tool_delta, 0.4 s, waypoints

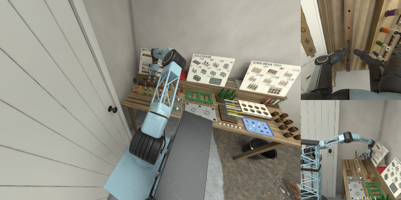R 42 723 997, -3 99 -10, -27 -11 -96, 17, tips 0 -21 176, 30 124 158, 0 19 178, -30 119 162. Base. Head -63 49. Camera 873, 0 75 66, 100 0 0

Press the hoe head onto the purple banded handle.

R500495531500500500499t500500500i500501499m500500500r500506494 B500500500 E500500
